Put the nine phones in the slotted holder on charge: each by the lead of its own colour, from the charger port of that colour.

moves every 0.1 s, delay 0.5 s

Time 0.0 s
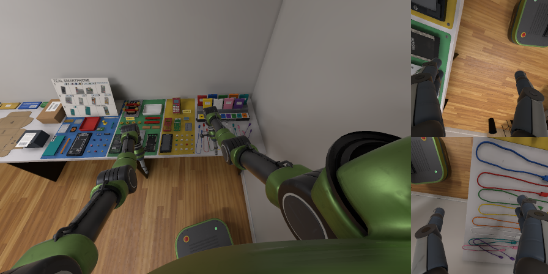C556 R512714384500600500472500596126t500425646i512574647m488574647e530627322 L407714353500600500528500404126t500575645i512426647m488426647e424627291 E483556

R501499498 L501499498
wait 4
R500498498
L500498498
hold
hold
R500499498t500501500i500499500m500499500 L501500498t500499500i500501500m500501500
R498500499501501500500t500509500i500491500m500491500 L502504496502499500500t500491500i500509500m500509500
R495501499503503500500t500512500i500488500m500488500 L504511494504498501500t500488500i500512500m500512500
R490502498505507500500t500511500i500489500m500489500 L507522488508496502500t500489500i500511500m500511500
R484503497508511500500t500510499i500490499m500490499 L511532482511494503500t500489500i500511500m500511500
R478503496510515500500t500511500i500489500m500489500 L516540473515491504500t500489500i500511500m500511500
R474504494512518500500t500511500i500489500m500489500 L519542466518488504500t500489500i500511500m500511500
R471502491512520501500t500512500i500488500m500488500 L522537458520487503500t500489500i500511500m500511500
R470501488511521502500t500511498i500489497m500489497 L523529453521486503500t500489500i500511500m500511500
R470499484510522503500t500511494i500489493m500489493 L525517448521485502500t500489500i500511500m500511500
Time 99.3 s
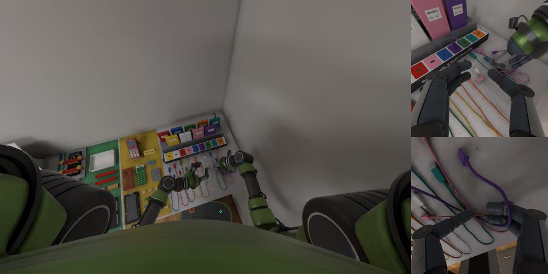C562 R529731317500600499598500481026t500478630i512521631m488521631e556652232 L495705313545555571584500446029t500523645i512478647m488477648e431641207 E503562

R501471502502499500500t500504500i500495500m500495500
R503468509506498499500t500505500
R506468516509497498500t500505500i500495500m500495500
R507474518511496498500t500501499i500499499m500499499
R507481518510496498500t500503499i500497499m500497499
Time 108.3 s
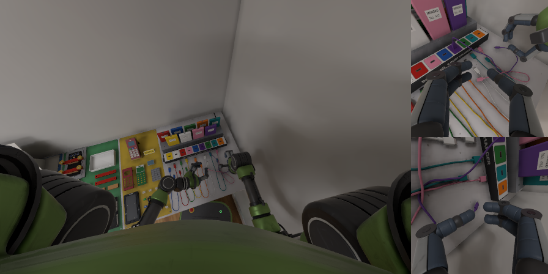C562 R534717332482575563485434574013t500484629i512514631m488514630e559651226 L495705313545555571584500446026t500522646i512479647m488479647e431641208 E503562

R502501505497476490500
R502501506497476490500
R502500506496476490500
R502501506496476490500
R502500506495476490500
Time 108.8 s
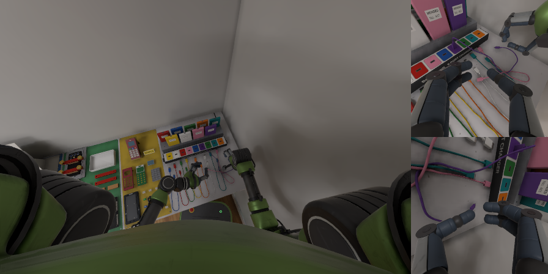C562 R534717334472579555453439564013t500484629i512514631m488514630e557652231 L495705313545555571584500446026t500522646i512479647m488479647e431641207 E503562

R501501506494476490500
R501501506493476490500
R501501506493476490500
R501500506492476491500
R501500506492477491500
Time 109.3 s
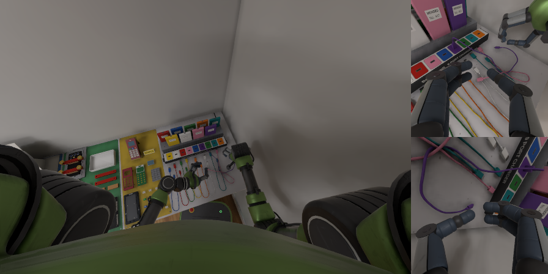C562 R535718336467585541428449547013t500484629i512514631m488514630e556653238 L495705313545555571584500446026t500522646i512479647m488479647e431641207 E503562

R501500506491477491500
R501500506490478491500
R501501505489478491500
R501501505488478491500
R500501506488478491500
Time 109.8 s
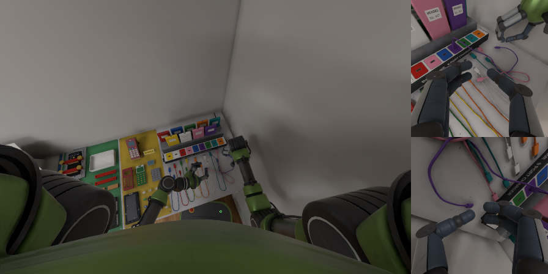C562 R535719338468592522410463525013t500484629i512514631m488514630e554653247 L495705313545555571584500446026t500522646i512479647m488479647e431641207 E503562

R500501506487479491500
R501502506487480491500
R501504506487482492500
R502511508490486494500
R502518510493491496500
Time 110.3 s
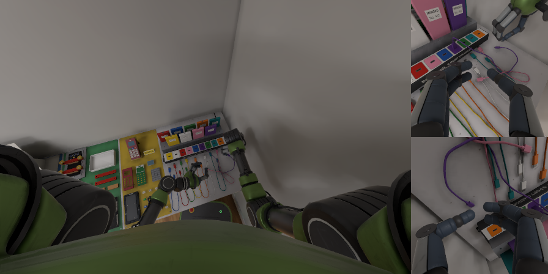C562 R536719340476597501403476501013t500484629i512514631m488514630e552652257 L495705313545555571584500446026t500522646i512479647m488479647e431641207 E503562

R503520510496495497500
R503518509
hold
hold
hold
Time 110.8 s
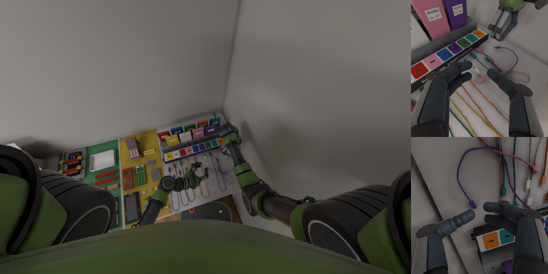C562 R536722342488597480403484480013t500484629i512514631m488514630e548649269 L495705313545555571584500446026t500522646i512479647m488479647e431641207 E503562

hold
R500500499
hold
hold
R500502499501500498500
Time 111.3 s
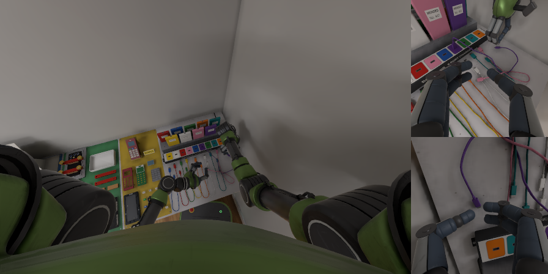C562 R537727345491597477404486478013t500484629i512514631m488514630e547648273 L495705313545555571584500446026t500522646i512479647m488479647e431641207 E503562

R500506499503499496500
R499512499506499492500
R499516499508499490500
R499517499507499490500
R500516499506499492500
R500512500
R500508500
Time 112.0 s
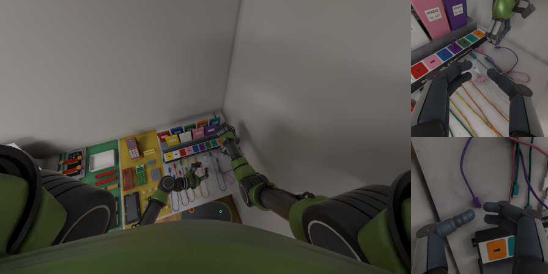C562 R537729345495598479403490477013t500484629i512514631m488514630e546648273 L495705313545555571584500446026t500522646i512479647m488479647e431641207 E503562

hold
R500502499
hold
Rt500504500i500495499m500496500
Rt500505500
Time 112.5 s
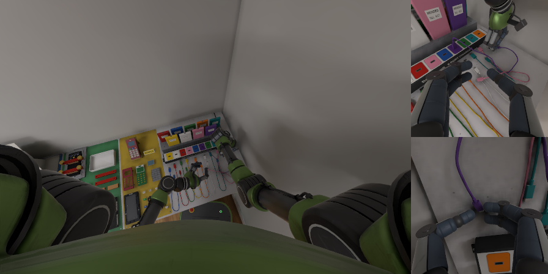C562 R537735345505599486403501476013t500484629i512514631m488514630e545647273 L495705313545555570584500446026t500522646i512479647m488479647e431641207 E503562

Ri500495499m500495500
Rt500505500i500495500m500495500
Rt500499500i500500499
Ri500500499m500495500
Rt500501500i500498499m500501500
Rt500504499i500496499m500500499
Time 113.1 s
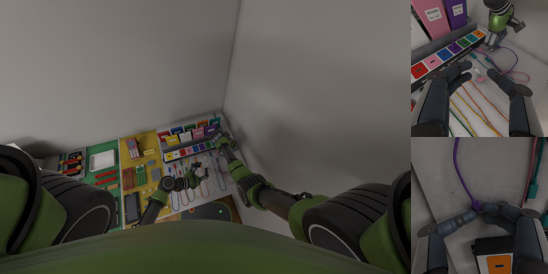C562 R537735345505599487403501476007t500487629i512511631m488511630e544647273 L495705313545555571584500446026t500522646i512479647m488479647e431641207 E503562

R500499499t500505498m500500499
R500497499
R500494499i500495498
R500491499t500502499
R501491499t500502499
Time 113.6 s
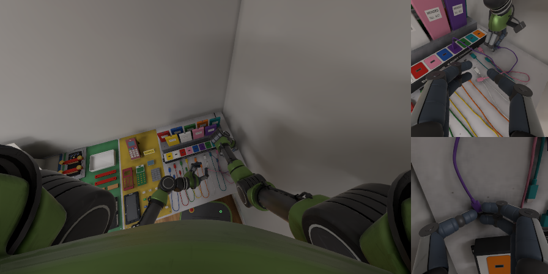C562 R537735345505599486403501476004t500488629i512511631m488507630e545647273 L495705313545555571584500446026t500522646i512479647m488479647e431641207 E503562

R500492499
hold
hold
hold
hold
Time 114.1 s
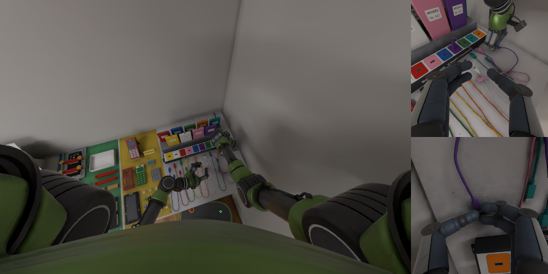C562 R537734345505599486403501476001t500490628i512511632m488507629e545648272 L495705313545555570584500446026t500522646i512479647m488479647e431641207 E503562

R501498499 L500499498502502502500
R501495499 L499497496503504506500
R501489498 L498495494506508511500
R501483496 L497492492508512517500
R501476492501501501500 L496491490510515521500
R500473489502503503500 L495490489511517523500
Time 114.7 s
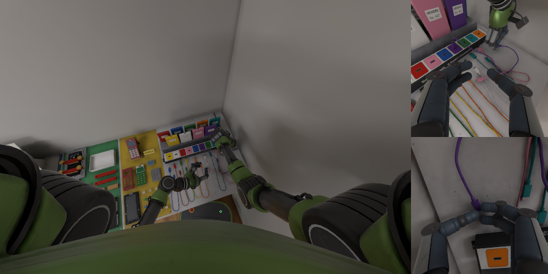C562 R537732345505599486403501476001t500490628i512511632m488507629e545648272 L495705313545555571584501446026t500522646i512479647m488479647e431641207 E503562

R497475486504506506500 L495490489512518524500
R493479485507509510500 L495490489512518524500
R489484484508513514500 L495490489512518524500
R486487485509515516500 L495490489512518524500
R485489485508517518500 L496490490512518524500
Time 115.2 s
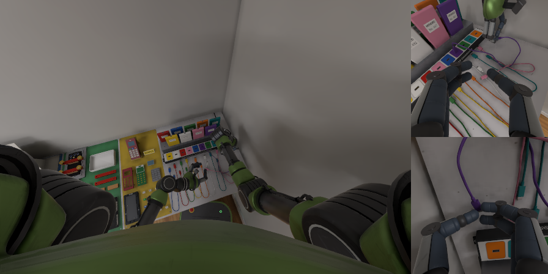C562 R537726344504599487403501476001t500490628i512511632m488507629e546649268 L494703310544557570572523435026t500522646i512479647m488479647e429640206 E503562

R484489484507518518500 L496490490513518524500
R483489484506518519500 L496490490513518524500
R482489484505519519500 L495491490513518524500
R481489483503519518500 L495491490513518523500
R481489483502519518500 L496491490514518523500
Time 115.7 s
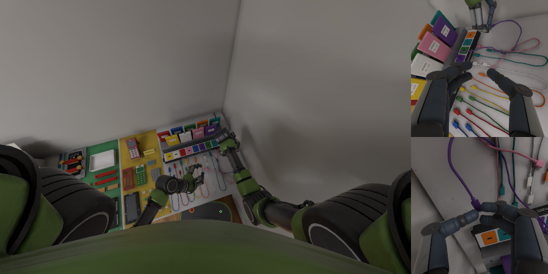C562 R533720339486599498401486492001t500490628i512511632m488507629e551652257 L492699306543559568543553427026t500522646i512479647m488479647e422639206 E503562

R480489483500519518500 L496490490514518522500
R480489483499519518500 L496491490515518522500
R479489483498520518500 L496491490515518522500
R479489483496520518500 L496491490516518522500
R479488482495519518500 L496491490516518521500
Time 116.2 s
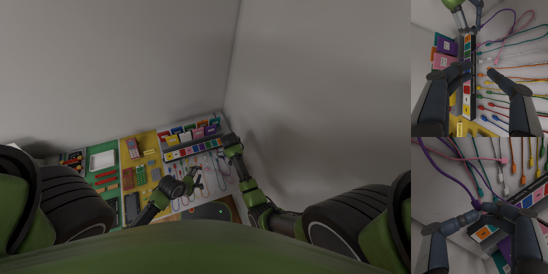C562 R525715333464592511408462514001t500490628i512511632m488507629e554653247 L490696303541560569505574433026t500522646i512479647m488479647e412638211 E503562

R479488482493519518500 L496491491517519520500
R478488482492518518500 L496492491517519519500
R478488482491518517500 L497494493517518518500
R477488482489518517500 L500498498514515515500
R477488482488518516500 L504503504511511512500
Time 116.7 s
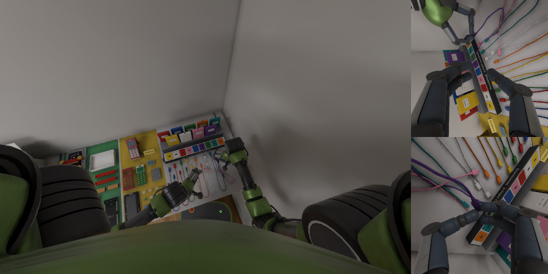C562 R517711327447582521427443537001t500490628i512511632m488507629e556653239 L489693299541558571468582452026t500522646i512479647m488479647e400636221 E503562

R477487482487517516500 L507505509507507507500
R478487481486516515500 L507507510
R478487481484515515500 L505505508502501502500
R478488483484514514500
R482490486486511512500
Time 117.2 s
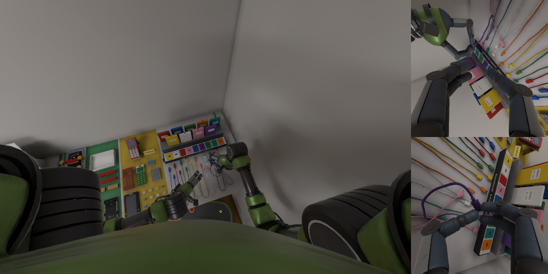C562 R508706320436572526453435560001t500490628i512511632m488507629e558652233 L488691297545553572442579479026t500522646i512479647m488479647e394635231 E503562

R486493489490508509500
R492495493494504505500
hold
L501500499
R500499499499500501500
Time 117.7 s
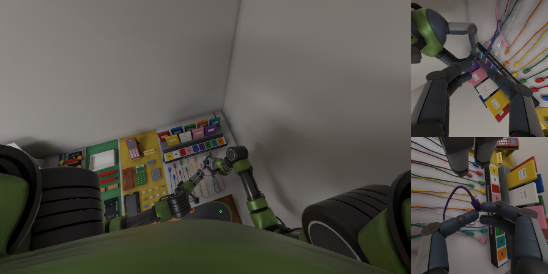C562 R499701314428564527479443579001t500490628i512511632m488507629e559652230 L489693300545552573438577483026t500522646i512479647m488479647e396637231 E503562

hold
hold
hold
L501501502501500496500
L502503505502499492500
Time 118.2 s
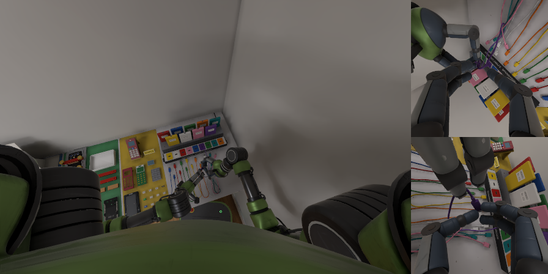C562 R497700312426562526484446583001t500490628i512511632m488507629e559652230 L490693300545552573438577483026t500522646i512479647m488479647e397637231 E503562

L503507510504497486500
L504509514505496483500
L505510516505497484500
L506508516504498489500
L505506513502499493500
L505504510
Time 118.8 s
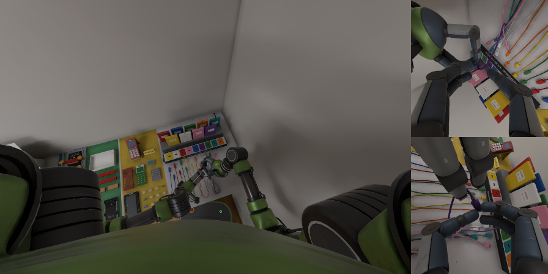C562 R497700312426562526484447583001t500490628i512511632m488507629e559652230 L490693301547549574442580484026t500522646i512479647m488479647e397637228 E503562

L503503506
L502502503500500500500
hold
Lt500495500i500505500
Lt500494500i500506500
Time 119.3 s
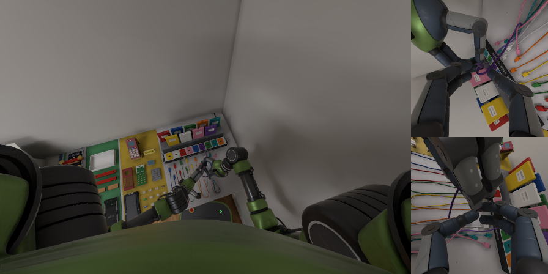C562 R497700312426562526484446583001t500490628i512511632m488507629e559652230 L492696307551537578457589486026t500522646i512479647m488479647e401637223 E503562

Lt500494500i500506500
Lt500494500i500506500
Lt500494500i500506500
Lt500494500i500506500
Rt500503498i500497499 Lt500494500i500507500
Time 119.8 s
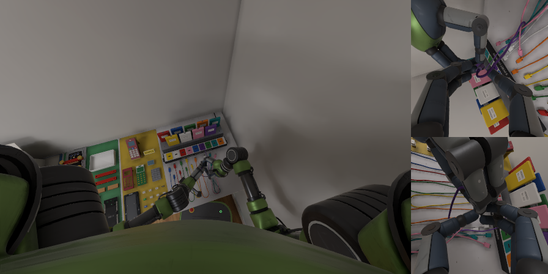C562 R497700312426562526484447583001t500490628i512511632m488507629e559652230 L492697308551536578457589486024t500520646i512481647m488479647e402638222 E503562

Lt500494500i500507500
Lt500498499i500502499m500501500
Ri500496498 Lt500495497i500504497m500505498
Rt500502499i500497498 Lt500493496i500507496m500508498
Rt500501500i500499500
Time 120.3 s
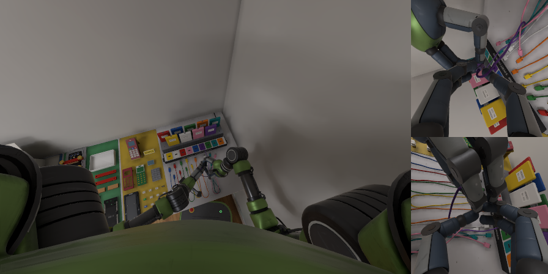C562 R497700312426562526484447583001t500490628i512511632m488507629e559652230 L492697308551536578457589486010t500511646i512489647m488479647e402638222 E503562

Rt500499500i500501500m500501500 Lt500493498i500508497m500507499
Rt500497500i500502500m500503500 Lt500493498i500509497m500507499
Rt500496500i500504500m500504500 Lt500492497
Rt500495500i500505499m500505500 Li500511496m500508498
Rt500494501i500507499m500508501 Lt500491496
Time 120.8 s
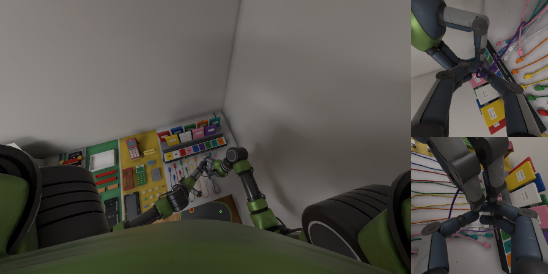C562 R497700312426562526484447583001t500491628i512511632m488507629e559652230 L493697308551536578457589487005t500508645i512491647m488481646e402638222 E503562

Rt500495501i500507498 Li500512495m500509497
Lt500490495i500513494m500510497
Ri500504498
Lt500489494i500515493
R504498500
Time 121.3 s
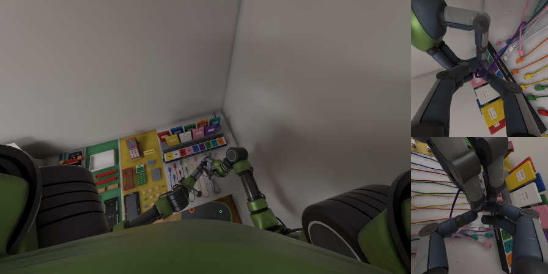C562 R497700312426562526484447583008t500487628i512514632m488511629e559652230 L493697309551536578457590487003t500506645i512491647m488482646e402638222 E503562

R508496501 Lt500488494i500517492m500509497
R509498500i500499500 Lm500506498
Ri500498501
Ri500497501 Lt500487493i500519491m500504498
hold
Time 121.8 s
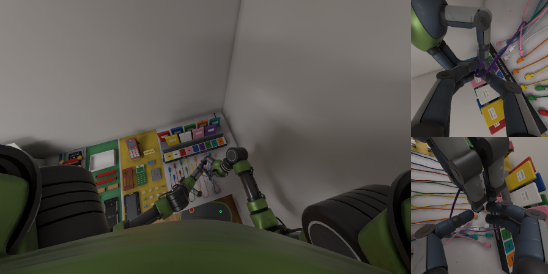C562 R497700312426562526484447583018t500483629i512519630m488516630e559652230 L493697309551536578458590487000t500505644i512491647m488486645e402638222 E503562

Lt500485492i500520490m500503498
hold
R501499500t500502500i500497500m500498500 Lt500484492i500522489m500504499
R504498500t500502499i500499499
R509496501500501500500t500502500i500498500 Lt500483491i500523488m500504499
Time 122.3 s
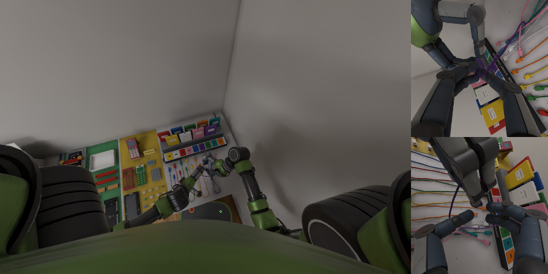C562 R499700313426562526484446583017t500483629i512517630m488516630e559652229 L493697309551536578457589486000t500505644i512491647m488494642e402638222 E503562

R513495502498504499500 Lt500482490i500524488m500505498
R515494503496507499500t500502499i500498499m500498499 Li500525487
R512494503493512498500t500500499i500499500m500500499 L501499499499498498500t500481489m500506497
R507494503490517498500t500498500i500502500m500502500 L501499499497496496500t500480489i500526486
R503495503487520498500t500496501i500504501m500504501 L503499499494492493500
R501496502486521497500 L504499499492488490500t500479488i500528485m500507497
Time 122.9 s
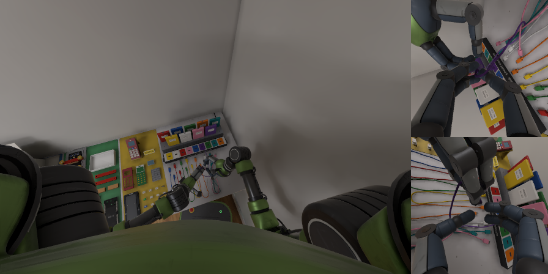C562 R501699313426562527485447583013t500485629i512515630m488515630e559651229 L493697309551536578457589486000t500504644i512491647m488496642e402638222 E503562

R500496502485521497500t500497501 L505499499490485487500
R500495503485521497500 L505499499489484486500t500478487i500529484m500508496
R499495503484521498500 L506499499489483485500t500477486i500530483m500508496
R499495503484521498500 L506499499489483485500
R499496503483520498500 L506499499488483484500t500476485i500531482m500509495
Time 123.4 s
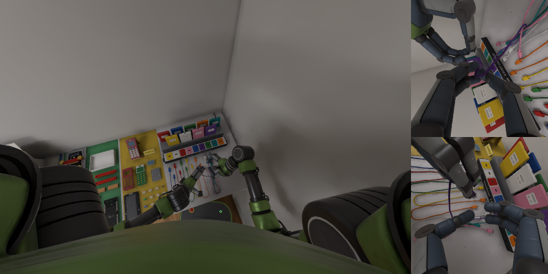C562 R504697315434568533502459591018t500482629i512517630m488517630e558651228 L493697308548537579464591479000t500504644i512491647m488497642e402638223 E503562

R499496503483520497500 L506499500488483484500
R500496503483519497500 L506499500488483484500t500475484i500533481m500510495
R500496503482519497500 L506498499488483485500
R500495504482519497500 L506498499488483485500t500474483i500534479m500511494
R499496504482519497500 L507498499489483485500
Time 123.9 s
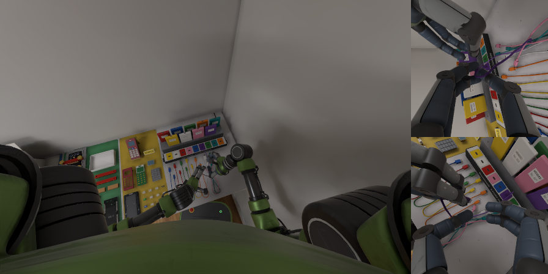C562 R504696316446577534527478594020t500481629i512518631m488518631e558652230 L495697308538541583489591461000t500504644i512491647m488498641e404640226 E503562

R499496503481519497500 L507498500489483485500t500472481i500535478m500511493
R499496504481518497500 L506499500490484485500
R499495504481518497500 L505499500491487488500t500469477i500533482m500512493
R498495505481517497500 L504500499493491491500
R498495505480517497500t500498501 L503500499496495495500t500468475i500534480m500513492
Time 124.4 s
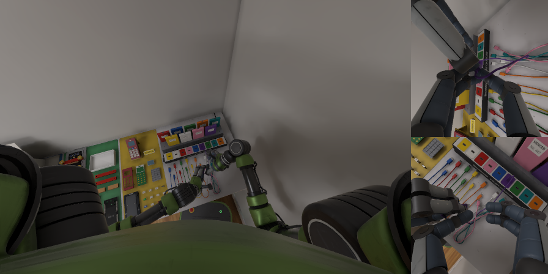C562 R504694317458587527550498587019t500481629i512518631m488518631e557652234 L497696308527548584518583447000t500503644i512491647m488499641e406641226 E503562

R498495505480517496500 Li500536478
R498496506479517496500
R499497505479517495500
R500497504479516496500
R501497504479515496500
